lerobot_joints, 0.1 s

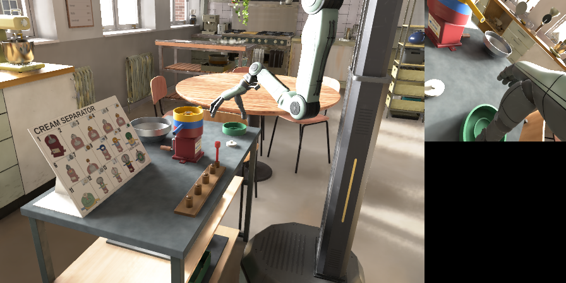R joints 44 -3 115 35 -90 -56, 450 -177 98, 5 2 -100, 94 32 5, 115, tips 19 -21 144, 27 133 144, 5 134 146, -16 134 141. Torso joints 666. Base. Camera 64 1337 599, 27 -88 -38, -95 -30 3
{"j1.pos": 44.0, "j2.pos": -3.4, "j3.pos": 114.7, "j4.pos": 35.0, "j5.pos": -90.4, "j6.pos": -56.0, "grip.pos": 100, "thumb_x.pos": 19.2, "thumb_y.pos": -20.6, "thumb_z.pos": 143.5, "index_x.pos": 26.9, "index_y.pos": 133.1, "index_z.pos": 144.3, "middle_x.pos": 5.1, "middle_y.pos": 133.6, "middle_z.pos": 145.7, "ring_x.pos": -16.1, "ring_y.pos": 133.7, "ring_z.pos": 141.0, "t1.pos": 666.2, "forward.pos": 0.0, "left.pos": 0.0, "turn_left.pos": 0.0}

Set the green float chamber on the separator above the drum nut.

{"j1.pos": 49.1, "j2.pos": -3.2, "j3.pos": 111.5, "j4.pos": 36.0, "j5.pos": -90.7, "j6.pos": -61.8, "grip.pos": 100, "thumb_x.pos": 19.2, "thumb_y.pos": -20.9, "thumb_z.pos": 143.4, "index_x.pos": 26.8, "index_y.pos": 133.3, "index_z.pos": 144.3, "middle_x.pos": 5.1, "middle_y.pos": 133.8, "middle_z.pos": 145.4, "ring_x.pos": -16.2, "ring_y.pos": 134.3, "ring_z.pos": 141.3, "t1.pos": 666.2, "forward.pos": 0.1, "left.pos": 0.0, "turn_left.pos": 0.0}
